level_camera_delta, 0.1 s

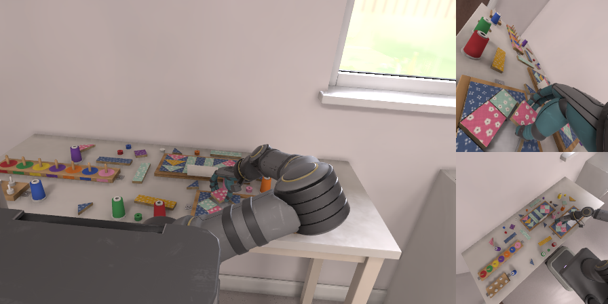R 15 528 760, -12 98 12, -67 -17 72, 39, tips 13 12 105, 20 64 106, 5 64 105. Base. Camera 567, 3 46 89, 100 -7 0

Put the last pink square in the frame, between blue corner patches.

R499506500499500501486t500503500i500500500m500498499 B500500500
